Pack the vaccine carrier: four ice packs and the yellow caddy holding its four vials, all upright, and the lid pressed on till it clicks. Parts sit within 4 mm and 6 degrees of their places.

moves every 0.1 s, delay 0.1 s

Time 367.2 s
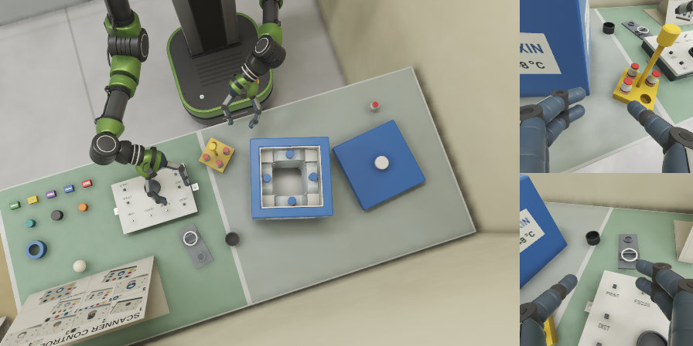C582 R436802279550558435421500439069t500456646i512543647m488542647e402785389 L489810337496559419400500505050t500534646i512467646m488467647e511791467

L582502520500467499500
L583503518500467499500
L584505518499467499500
L584505517499468499500
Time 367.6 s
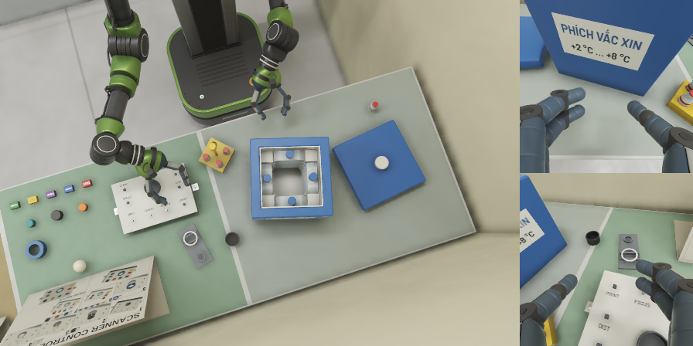C582 R436802279550558435421500439069t500456646i512543647m488542647e402785389 L515811344524559423404500471050t500534646i512467646m488467647e508789477

L585506518499468499500
L585506517500468499500
L585506517500468499500
L585506517500468498500
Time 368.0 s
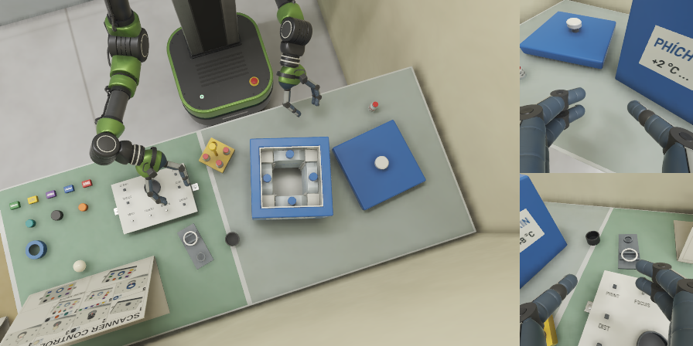C582 R436802279550558435421500439069t500456646i512543647m488542647e402785389 L542812349548559435420500440050t500534646i512467646m488467647e504788478

L583507517499469498500
L580507517499471499500
L573507516499474499500
L564506514499477499500
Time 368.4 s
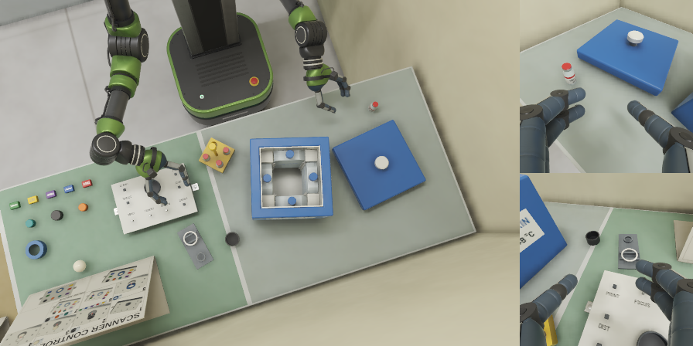C582 R436802279550558435421500439069t500456646i512543647m488542647e402785389 L568814355567558454443500418050t500534646i512467646m488467647e502789472

L551506511500481499500
L539505508500486499500
L525503506500491500500
hold
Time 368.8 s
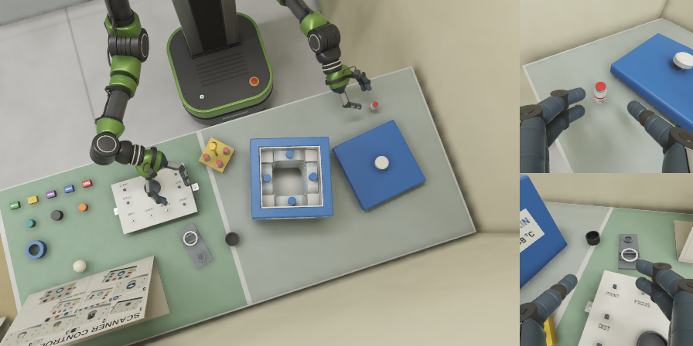C582 R436802279550558435421500439069t500456646i512543647m488542647e402785389 L586816359576557470463500407050t500534646i512467646m488467647e505791465

hold
hold
hold
hold
L504507498t500495500i500505500m500505500
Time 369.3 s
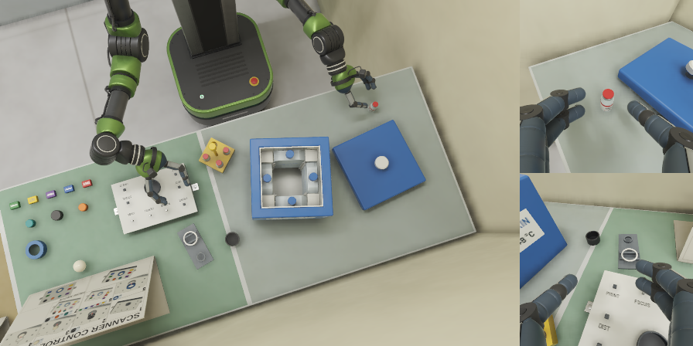C582 R436802279550558435421500439069t500456646i512543647m488542647e402785389 L590816360577557473466500406050t500534646i512467646m488467647e505791464

L509515495
L513521494t500495500m500505500
L515522493t500495500i500505500m500505500
L515522494t500495500i500505500m500505500
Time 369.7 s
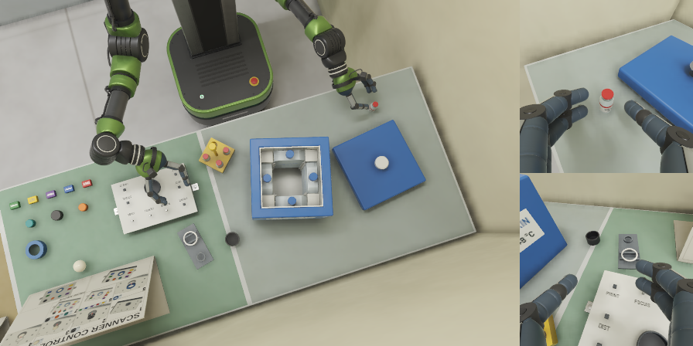C582 R436802279550558435421500439069t500456646i512543647m488542647e402785389 L592820359577557473466500406041t500530646i512471646m488471647e506791462

L514520495t500495500m500505500
L513518496t500495500i500505500m500505500
L510515498t500495500i500505500m500505500
L507509499t500495500m500505500
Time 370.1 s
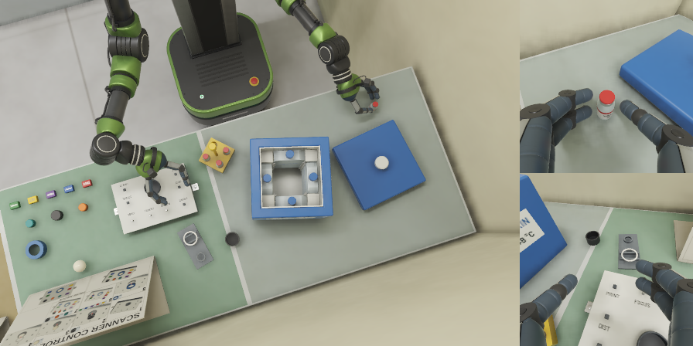C582 R436802279550558435421500439069t500456646i512543647m488542647e402785389 L596827357577557473466500406031t500524646i512476646m488477647e509791459

Lt500495500i500505500m500505500
Lt500495500i500504500m500505500
Lt500495500i500505500m500505500
L500500501t500500499i500505500m500501500
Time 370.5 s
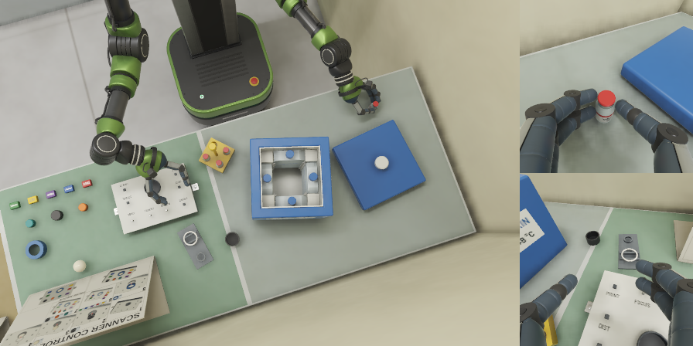C582 R436802279550558435421500439069t500456646i512543647m488542647e402785389 L598829356577557473466500406020t500519646i512482646m488481647e509791457

Lt500500499i500505500m500500499
Lt500495498i500501499m500504498
Lt500491498i500502499m500506498
Lt500490497
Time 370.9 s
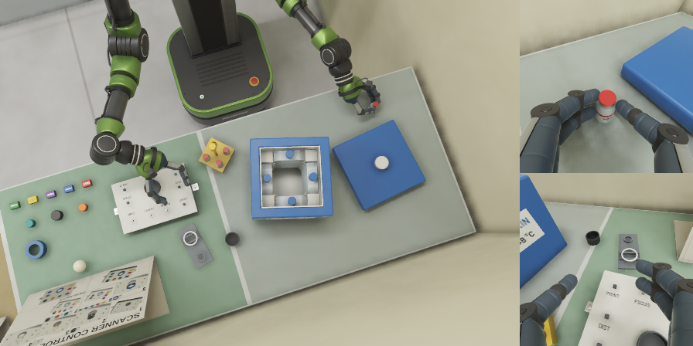C582 R436802279550558435421500439069t500456646i512543647m488542647e402785389 L598829356577557473466500406019t500519645i512485647m488482647e509791457

Lt500492498i500504499m500507499
Li500505498m500507498
hold
hold
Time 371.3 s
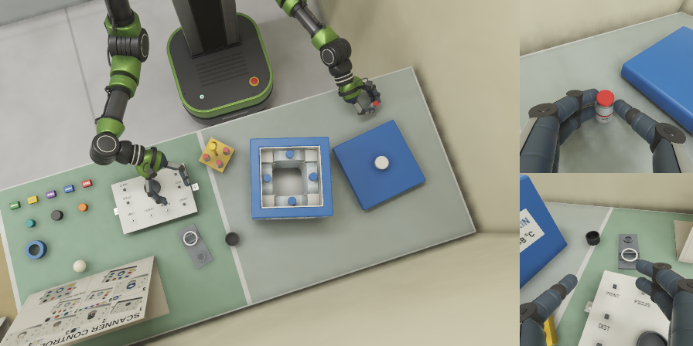C582 R436802279550558435421500439069t500456646i512543647m488542647e402785389 L598829356577557473466500406017t500517645i512483647m488482647e509791457

L500492501
L499483500
L497470500
L491462499500501500500
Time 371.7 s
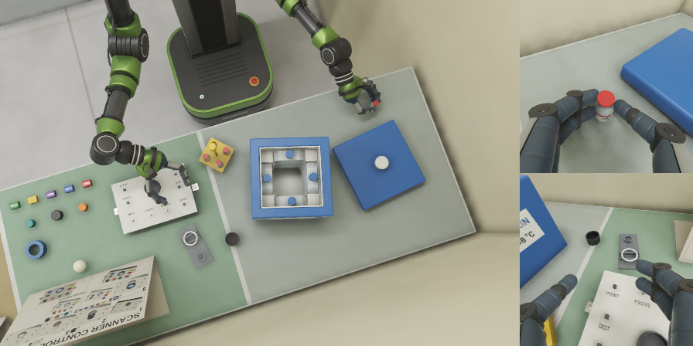C582 R436802279550558435421500439069t500456646i512543647m488542647e402785389 L598828356577557473466500406017t500517646i512484646m488482647e509791457

L477456497500504500500
L461456495500507500500
L443462492500511500500
L430471490500513500500
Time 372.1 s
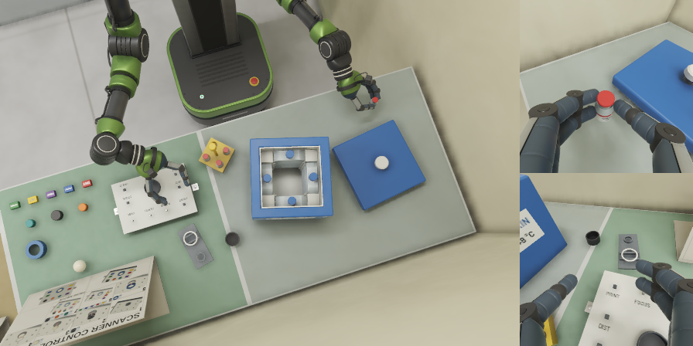C582 R436802279550558435421500439069t500456646i512543647m488542647e402785389 L592815355576557470463500407017t500517646i512484646m488482647e508791459

L421481489500515500500
L417489489500516500500
L415494489500517500500
L415496489500518500500
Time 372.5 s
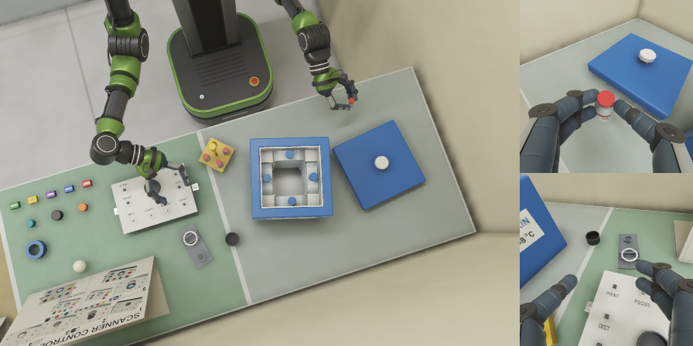C582 R436802279550558435421500439069t500456646i512543647m488542647e402785389 L569808351571557459450501413017t500517646i512484646m488482647e506790468

L415498489500518500500
L415499489500518501500
L414499489499518501500
L414500489499518501500
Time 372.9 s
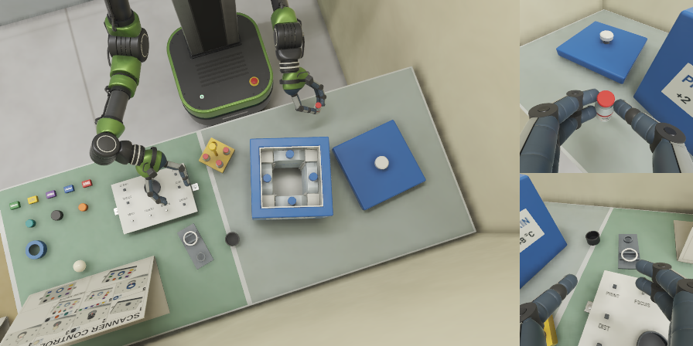C582 R436802279550558435421500439069t500456646i512543647m488542647e402785389 L542807347563557447435501424017t500517646i512484646m488482647e508789474

L414501490500519501500
L414501490500519501500
L414502489500518501500
L414503488500518501500
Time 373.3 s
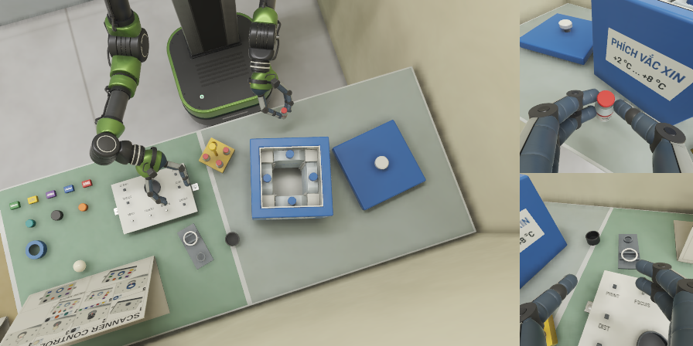C582 R436802279550558435421500439069t500456646i512543647m488542647e402785389 L515807343551557436422501438017t500517646i512484646m488482647e514789474

L414506485500517500500
L416510483500517500500
L420515478500515501500
L427521473500514501500
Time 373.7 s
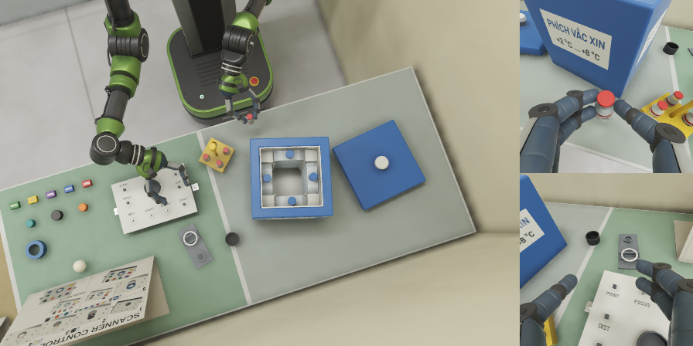C582 R436802279550558435421500439069t500456646i512543647m488542647e402785389 L489808338539557428412501453017t500517646i512484646m488482647e515791466

L439525470500512501500
L452526468500509501500
L465523471500507500500
L476519476
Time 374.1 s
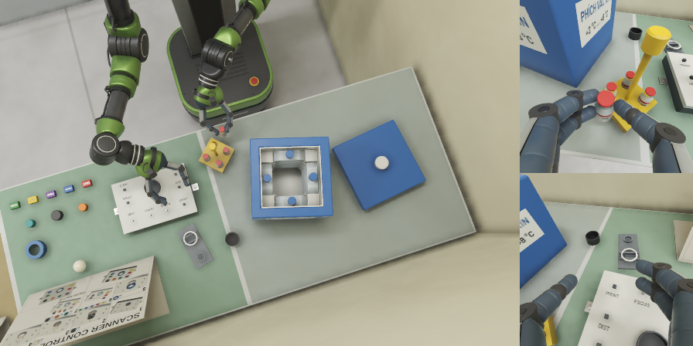C582 R436802279550558435421500439069t500456646i512543647m488542647e402785389 L468815329529557424406501465017t500517646i512484646m488482647e510791454

L486512485500503500500
hold
hold
hold
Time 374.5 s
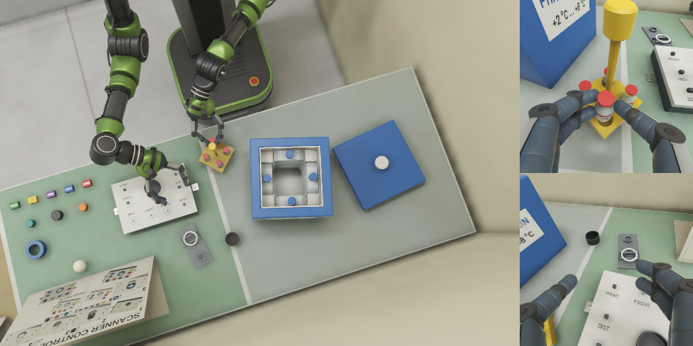C582 R436802279550558435421500439069t500456646i512543647m488542647e402785389 L462820323527557423405501468017t500517646i512484646m488482647e506791447

L500499501499501501500
hold
hold
L500499501500500500500
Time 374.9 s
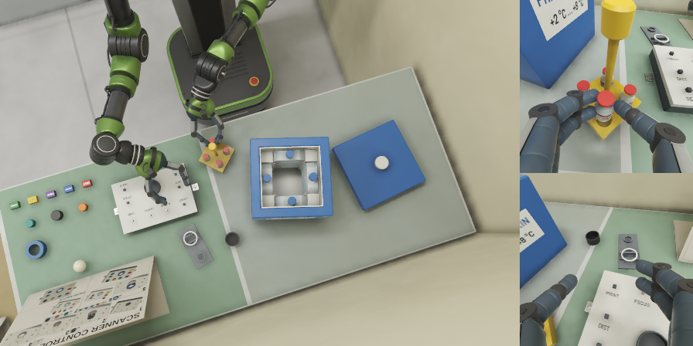C582 R436802279550558435421500439069t500456646i512543647m488542647e402785389 L461820323526557422405500469017t500517646i512484646m488482647e506791447

hold
hold
L500500501
L500502501502500500500
L500503501503500501500
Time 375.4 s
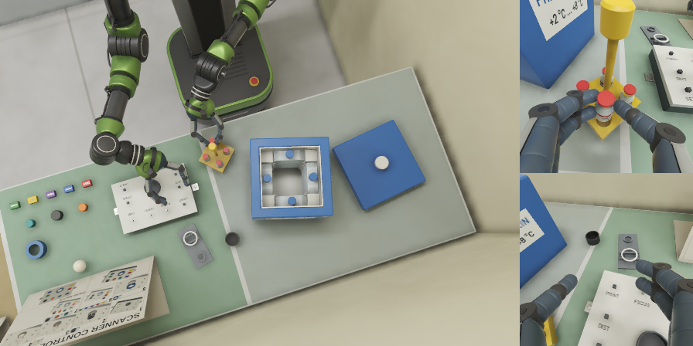C582 R436802279550558435421500439069t500456646i512543647m488542647e402785389 L461820323526557422405500469017t500517646i512484646m488482647e506791447

L500505501504500501500
L500505501504500501500
L500505501
L500504501
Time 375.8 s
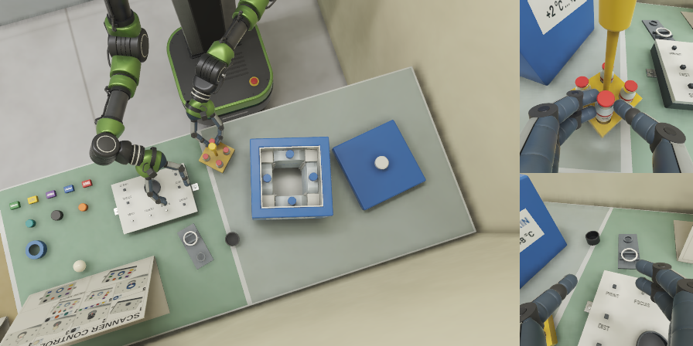C582 R436802279550558435421500439069t500456646i512543647m488542647e402785389 L461822323525561425405501469017t500517646i512484646m488482647e506791446

L500503501
L500502501
L500502501
L500503501
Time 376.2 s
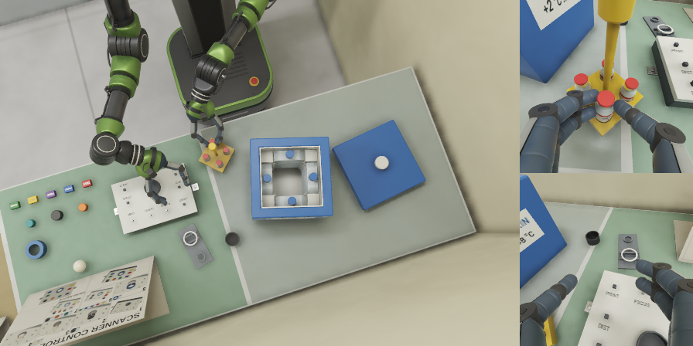C582 R436802279550558435421500439069t500456646i512543647m488542647e402785389 L461823323525561425405501469017t500517646i512484646m488482647e505791446

L501504501
L501505501
L501506501
L501507502
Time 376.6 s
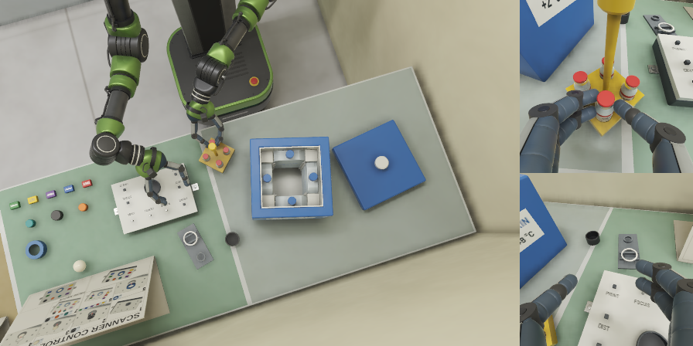C582 R436802279550558435421500439069t500456646i512543647m488542647e402785389 L461825322525561425405501469017t500517646i512484646m488482647e505791446

L500507502
L500507501
L500507501
hold
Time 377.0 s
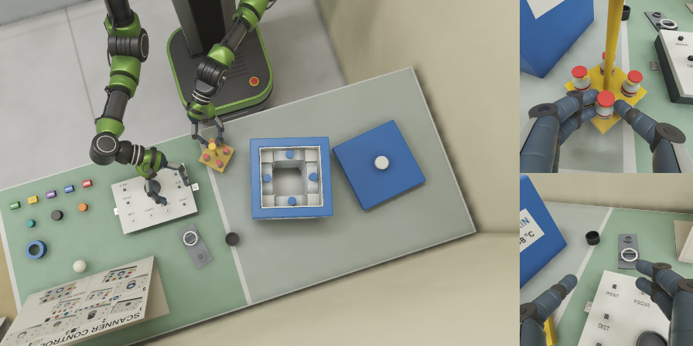C582 R436802279550558435421500439069t500456646i512543647m488542647e402785389 L461828323525561425405501469017t500517646i512484646m488482647e505791446

hold
L501499501
hold
hold
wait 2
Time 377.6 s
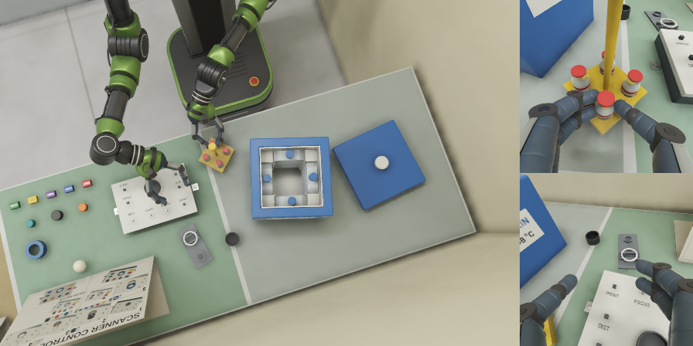C582 R436802279550558435421500439069t500456646i512543647m488542647e402785389 L461828322525561425405501469017t500517646i512484646m488482647e505791446

hold
Lt500495499m500505499
L500498502t500498499i500502499m500502499
Lt500501500i500499500m500499500
L500497502t500502500i500498500m500498500
L499492504t500503500i500496500m500497500
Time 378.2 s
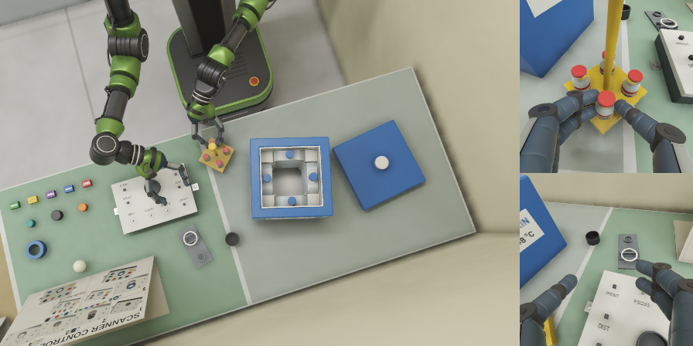C582 R436802279550558435421500439069t500456646i512543647m488542647e402785389 L461828323525561425405501469018t500518646i512484646m488481647e505791446

L499486507t500504500i500495500m500496500
L497478511t500511500i500489500m500489500
L497470514t500515500i500486501m500487500
L497459518500504500500i500488500
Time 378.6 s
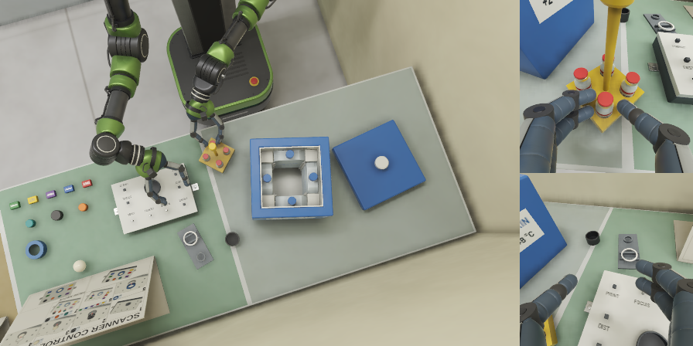C582 R436802279550558435421500439069t500456646i512543647m488542647e402785389 L461824324525561425405501469028t500523646i512478646m488477647e506791447

L499450520500509500500
L505444518500519499500
L511443513500528499500
L516448506499536500500
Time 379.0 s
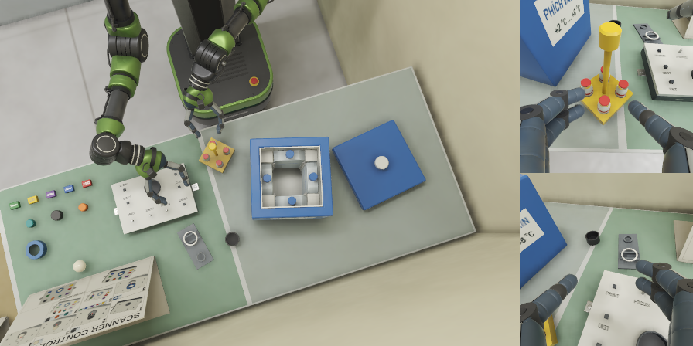C582 R436802279550558435421500439069t500456646i512543647m488542647e402785389 L460810329519562424403501477052t500535646i512467646m488466647e508791451

L517454499498540501500
L518462492497541502500
L518468487497540502500
L519476483497537502500
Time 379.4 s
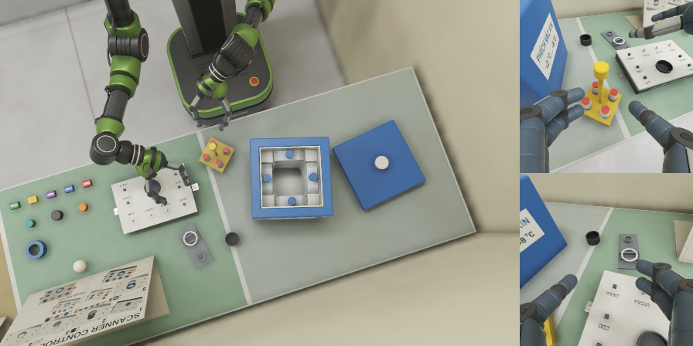C582 R436802279550558435421500439069t500456646i512543647m488542647e402785389 L464796330488561422401501516052t500535646i512466646m488466647e509791449

L519482481497533502500
L518487482498527502500
L516491485498520502500
L511495490499512501500
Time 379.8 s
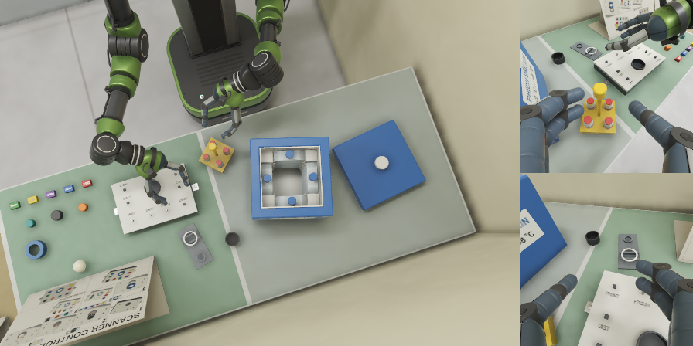C582 R436802279550558435421500439069t500456646i512543647m488542647e402785389 L469790325459558430414500551052t500535646i512466646m488466647e510789435

hold
hold
hold
L501499501
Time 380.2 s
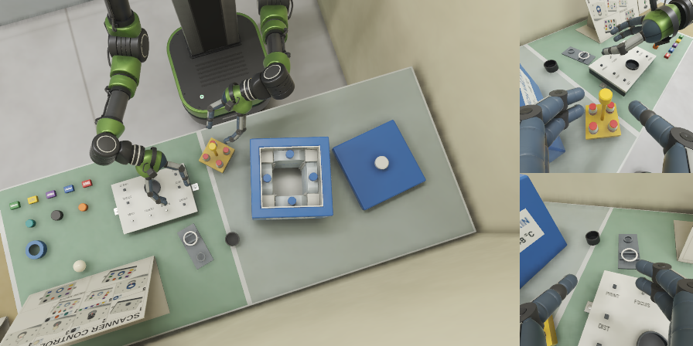C582 R436802279550558435421500439069t500456646i512543647m488542647e402785389 L471788322451557434420500560052t500535646i512466646m488466647e511787429

hold
L500500500t500495500i500504501m500505500
L498507497t500494500i500505501
L494514493i500505500m500505500
L492520489t500494500i500506500m500506500
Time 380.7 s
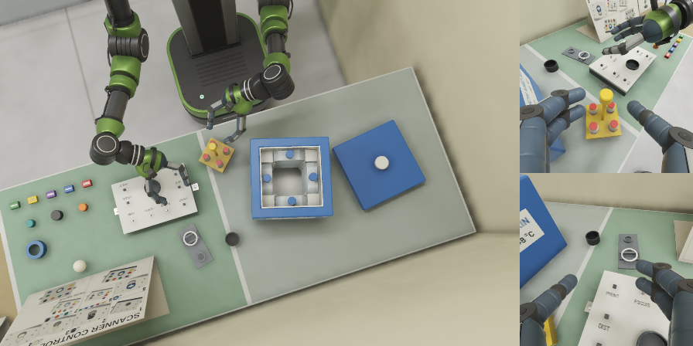C582 R436802279550558435421500439069t500456646i512543647m488542647e402785389 L471789321451557434420500560047t500532646i512468647m488469647e511787429

L491522488t500494500i500506500m500506500
L492522488t500494500i500506500m500506500
L492520489t500494500i500506500m500506500
L492517490t500494500i500506500m500506500
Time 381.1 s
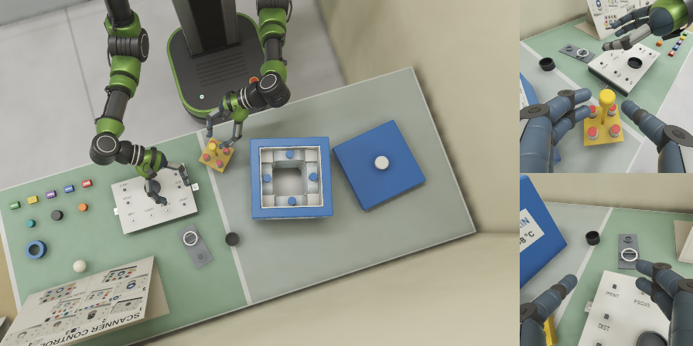C582 R436802279550558435421500439069t500456646i512543647m488542647e402785389 L469796318451557434420500560033t500526646i512475647m488475647e511787427

L493514492t500494500i500506500m500506500
L496509495t500494500i500506500m500506500
Lt500499500i500506500m500506500
L500502500500500500500i500501499m500506499
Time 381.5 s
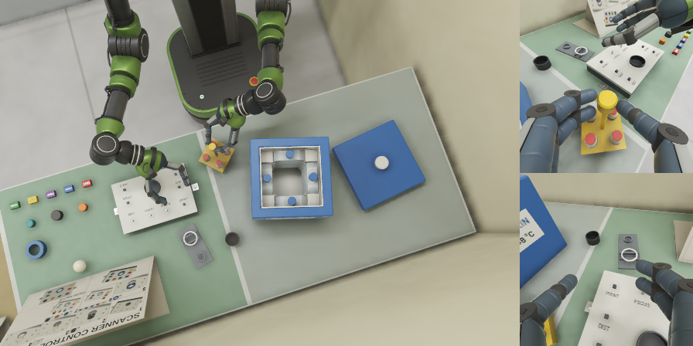C582 R436802279550558435421500439069t500456646i512543647m488542647e402785389 L466801315451557434420500560021t500519646i512481647m488482647e510786425

Lt500500499i500501499m500506499
Lt500492497i500505498m500503498
Lt500483494i500512497m500508497
Lt500480492i500515495m500511495
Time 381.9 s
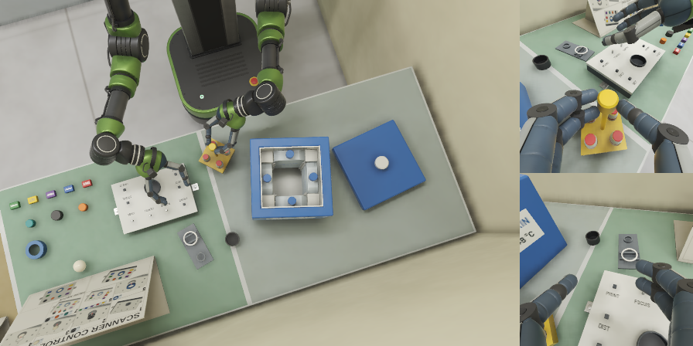C582 R436802279550558435421500439069t500456646i512543647m488542647e402785389 L466801314451557434420500560019t500520646i512482647m488486647e510786425

hold
Lt500484493i500516494
Lt500483493i500517494m500512496
Lt500481492i500519493m500514495
Lt500479491i500521492m500515494
Lt500478489i500522491m500516493
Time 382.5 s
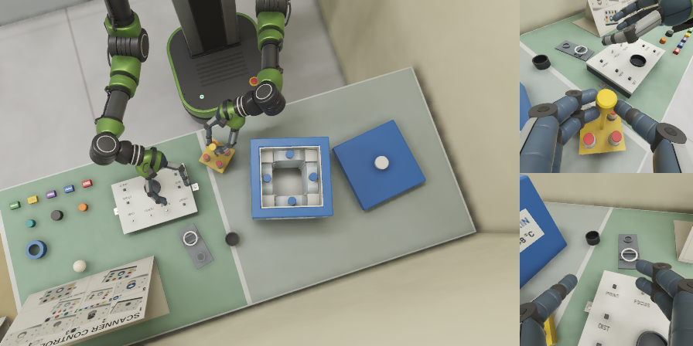C582 R436802279550558435421500439069t500456646i512543647m488542647e402785389 L466801314451557434420500560015t500516645i512482647m488486646e510786425

hold
hold
hold
L501498501
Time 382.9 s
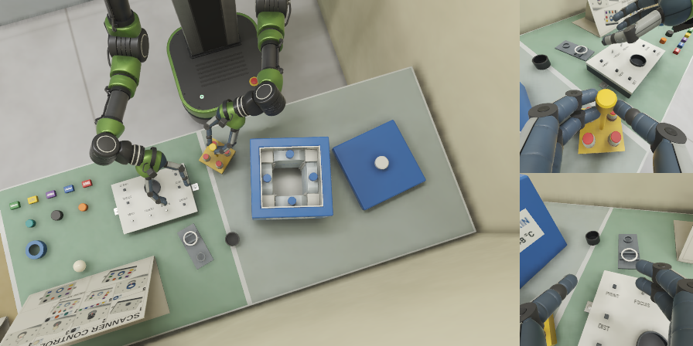C582 R436802279550558435421500439069t500456646i512543647m488542647e402785389 L466802314451557434420500560014t500516644i512482647m488487646e510786425

L501497501t500481492i500520492m500514494
Lt500485495i500517494m500510496
hold
Lt500485494
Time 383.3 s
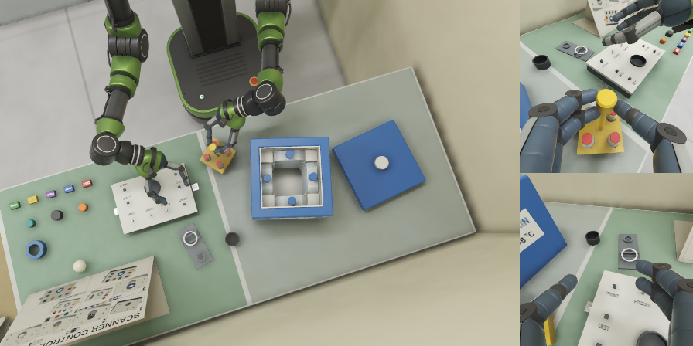C582 R436802279550558435421500439069t500456646i512543647m488542647e402785389 L466801314451557434420500560015t500516645i512482647m488487646e510786425

hold
hold
L501491501
L501482501
L501469502
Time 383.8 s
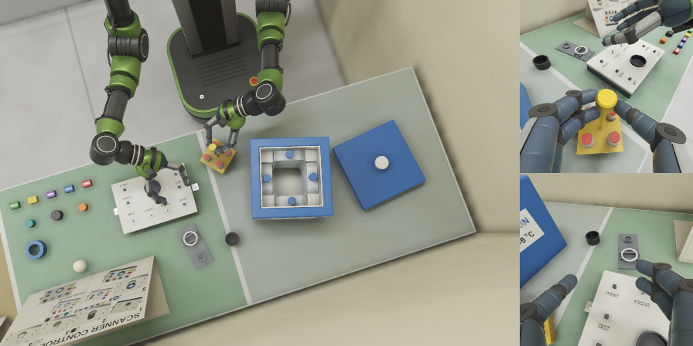C582 R436802279550558435421500439069t500456646i512543647m488542647e402785389 L466801314451558434420500560015t500517645i512482647m488487646e510786425

L501459503500499500500
L502447505500498500500t500482492i500518492m500512495
L504436507500496500500t500480491i500520491m500514494
L507427509500493500500t500478490i500522491m500515494
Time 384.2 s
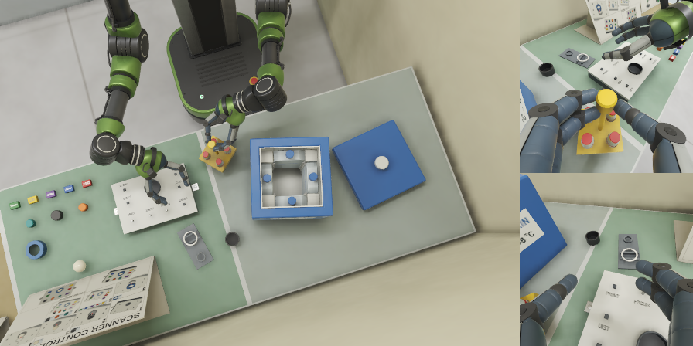C582 R436802279550558435421500439069t500456646i512543647m488542647e402785389 L466790314452558434419500559015t500516645i512482647m488487646e510785423

L509420508500491500500
L510416503500489500500i500522491
L512416496500488501500
L520422486500487501500
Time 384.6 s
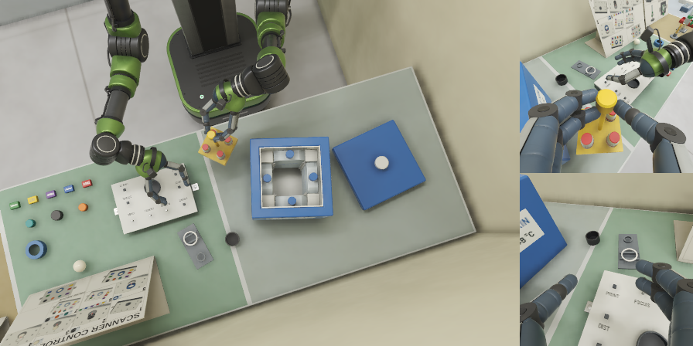C582 R436802279550558435421500439069t500456646i512543647m488542647e402785389 L469766316458558430415500552014t500516645i512483647m488487646e510783417

L532431477500487501500
L548447470499487500500
L562462467499487500500
L571480467499487499500
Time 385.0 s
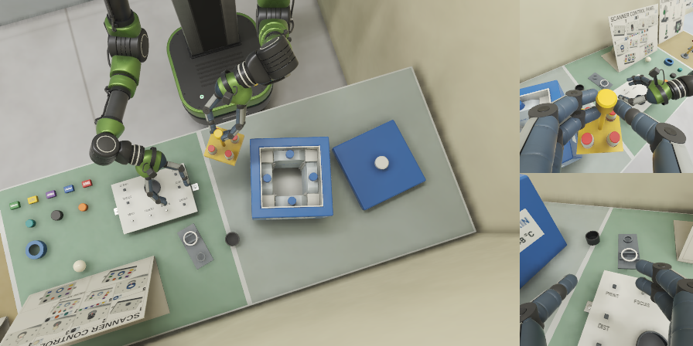C582 R436802279550558435421500439069t500456646i512543647m488542647e402785389 L477744310467558425408499540014t500516645i512483647m488487646e511775403

L576492468499487499500
L576505470500488499500
L573513473500489500500
L564518477500490500500
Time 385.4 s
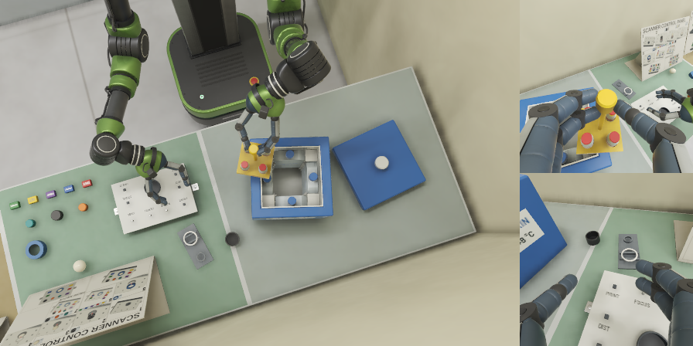C582 R436802279550558435421500439069t500456646i512543647m488542647e402785389 L500740299478558421404500527014t500516645i512483647m488487646e520770397

L555520481499491500500
L543518486499493500500
L533515490499495500500
L521509495
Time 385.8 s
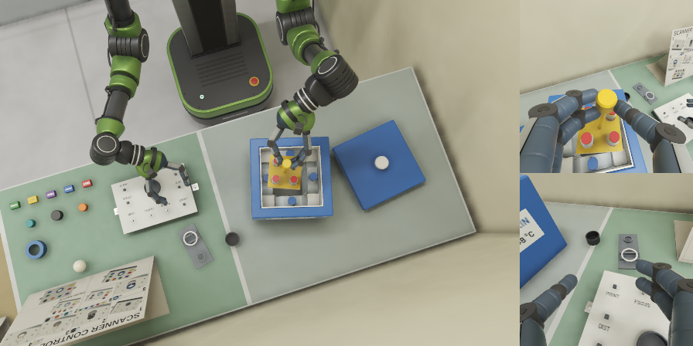C582 R436802279550558435421500439069t500456646i512543647m488542647e402785389 L519746292486558420402500517014t500516645i512483647m488487646e527769397

hold
hold
L501499501500499499500
hold
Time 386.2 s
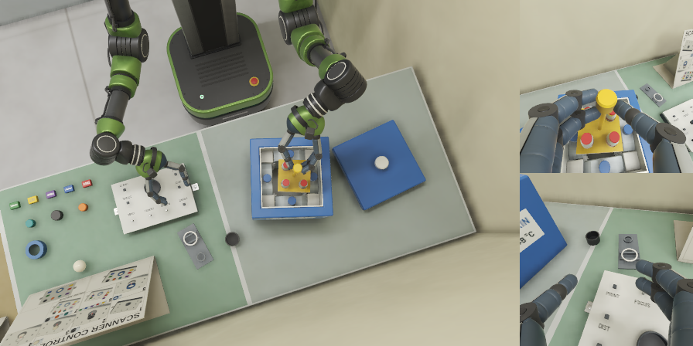C582 R436802279550558435421500439069t500456646i512543647m488542647e402785389 L524749290487557419401500515014t500516645i512483647m488487646e529769398

hold
hold
L499503502500499501500
L499509503500497501500
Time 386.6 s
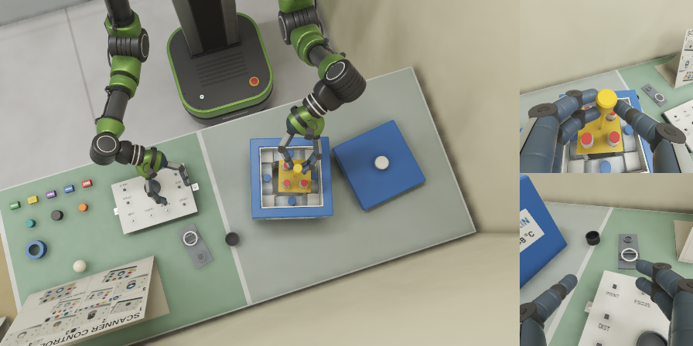C582 R436802279550558435421500439069t500456646i512543647m488542647e402785389 L524749290489558419401500514014t500516645i512483647m488487646e529769398

L498514503500495502500
L498515503499494503500
L498515503
L499516503
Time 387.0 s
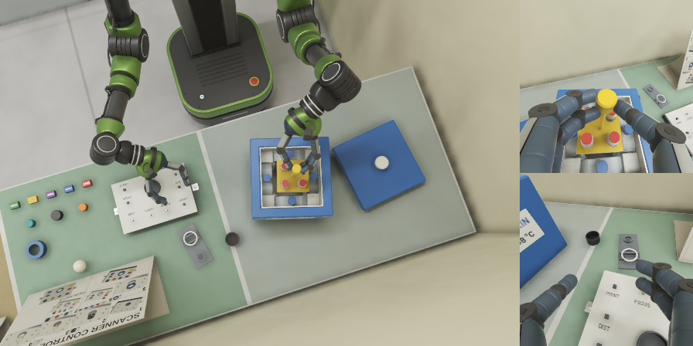C582 R436802279550558435421500439069t500456646i512543647m488542647e402785389 L524753290491557419400498509014t500516645i512483647m488487646e527772400

L500515502
L500514502500499500500
L500509501
Lt500479491i500523490
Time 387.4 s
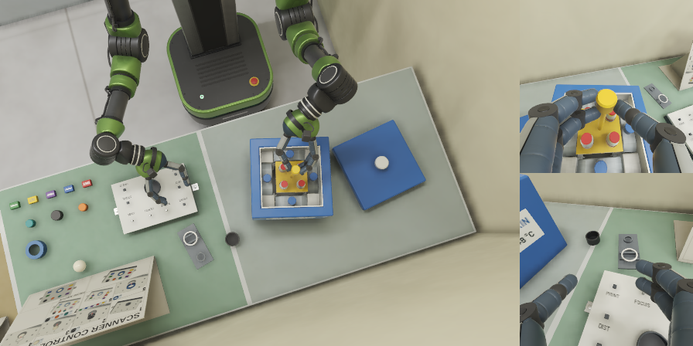C582 R436802279550558435421500439069t500456646i512543647m488542647e402785389 L524758290492557418400497508014t500516645i512483647m488487646e526774404

hold
hold
L500499502
hold
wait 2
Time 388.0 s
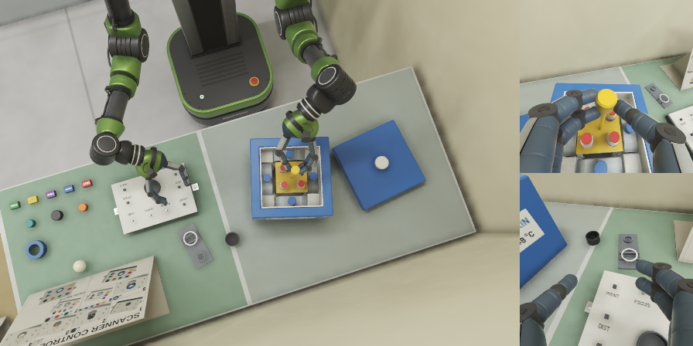C582 R436802279550558435421500439069t500456646i512543647m488542647e402785389 L524759290492557418400497507014t500516645i512483647m488487646e526775404

L500502502
L500505502500501501500
L500509501
L500510501
L500511501
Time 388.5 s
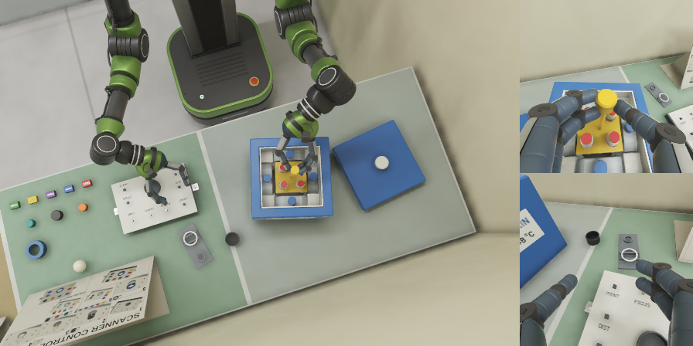C582 R436802279550558435421500439069t500456646i512543647m488542647e402785389 L524760290491557418400497508014t500516645i512483647m488487646e526775405

L500512502
L500513502
L500516502
L500522502
